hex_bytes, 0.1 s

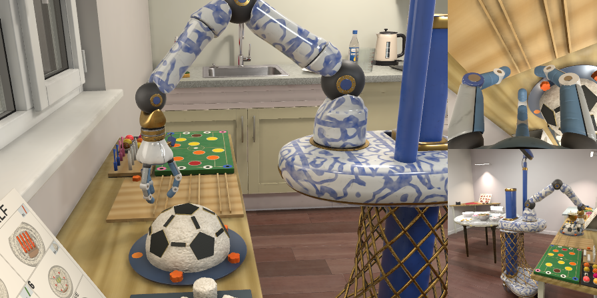R -183 464 1060, -1 100 0, 62 0 -79, 47, tips 0 -32 147, 28 16 147, -27 16 147. Base. Camera 536, -1 31 95, 100 2 0

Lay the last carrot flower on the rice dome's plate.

8586F27DC8007F9749AA3800800800800800800800800800800800800
